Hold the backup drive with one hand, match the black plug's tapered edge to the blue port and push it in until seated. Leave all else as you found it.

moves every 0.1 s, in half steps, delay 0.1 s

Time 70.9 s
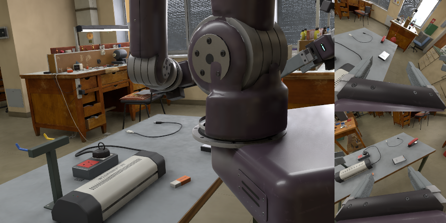C513 R575526451445550567577500563094e613435385 L510530447534530589594479472094e501446382

hold
L500498500 B501498502
B505494507
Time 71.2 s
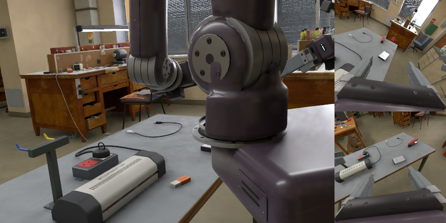C513 R575526451445550567577500563094e613435385 L510530447534530589594479472094e501446382

R502498500 B511488513
B516481520
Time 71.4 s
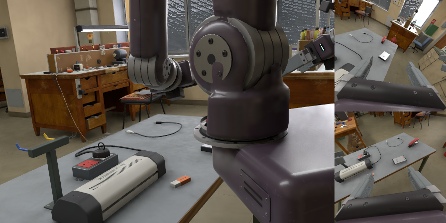C513 R574526452444550566577500564094e613435386 L509530447533530590594479473094e502446382

B521475527
B526469534
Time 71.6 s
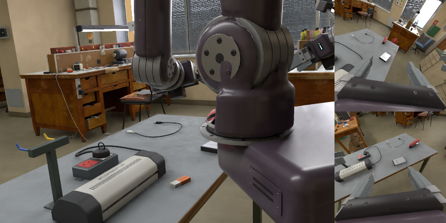C513 R575526456442550564574500567094e616435391 L510530450530530591595479476094e504446384

L503500503 B531464539
B535460544
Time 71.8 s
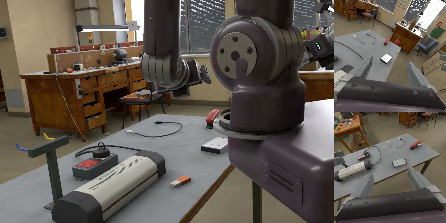C513 R576526464439550561571500571094e619435400 L511530453525530592596479481094e508446387

B538456549
B542453553
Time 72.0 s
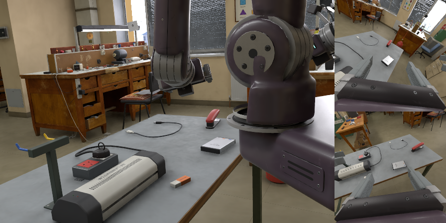C513 R575526473435550557566500575094e623435411 L512530458518530594597479488094e513446392

B545450556
B546448558
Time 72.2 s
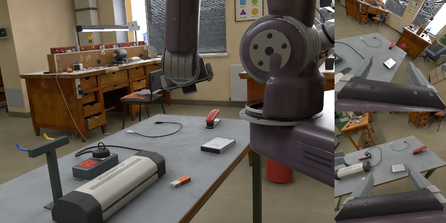C513 R574526487429550550558500582094e628435434 L512530466509530595598479498094e521446401

B547447559
B548446560
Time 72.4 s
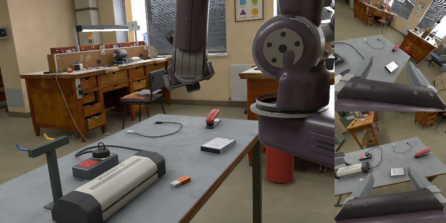C513 R572526499425550543550500586094e630435450 L512530472500530595598479506094e526446409

B549446560
B548447560
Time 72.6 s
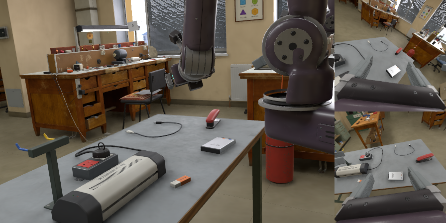C513 R568526511422550537542500591094e631435468 L511530479492530595597479515094e531446417

B546449558
R498500499 B544451555
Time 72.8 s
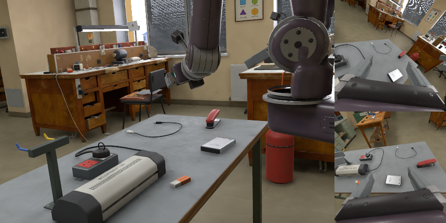C513 R563526522419550529534500594094e629435484 L509530485483530594595479524094e535446425

B541454552
B538457548
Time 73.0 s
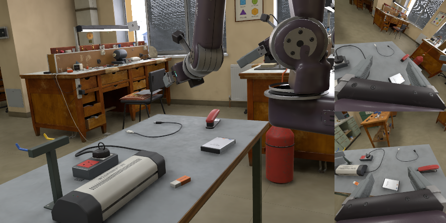C513 R559527531417550523527500596094e627435499 L508530491476530592593479531094e538446432

B534461543
B530465537
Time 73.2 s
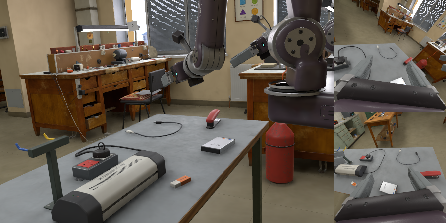C513 R554527539415550517520500598094e625435511 L506530495470530591591479537094e540446439

B525471532
B520477526
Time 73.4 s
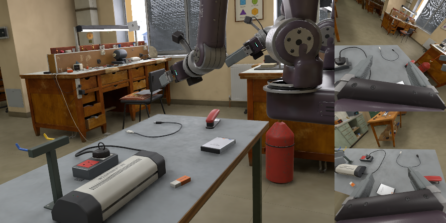C513 R550527545415550513516501599094e622435520 L504530499466530589589479541094e541446444

B514483519
B509488512
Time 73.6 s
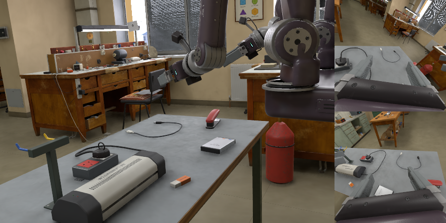C513 R548527548414550511513501599094e621435524 L503530500463530588588479544094e541446446

hold
hold
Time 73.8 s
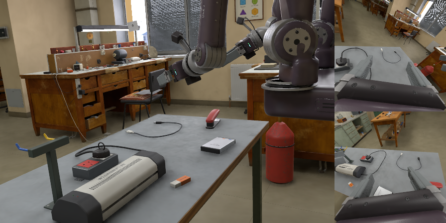C513 R547527549414550510511500599094e620435527 L503530501462530587587479545094e541446448

hold
hold
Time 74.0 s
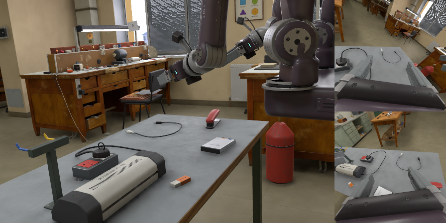C513 R547526549414550510512500599094e620435528 L503530501462530588587479545094e542446448

hold
hold
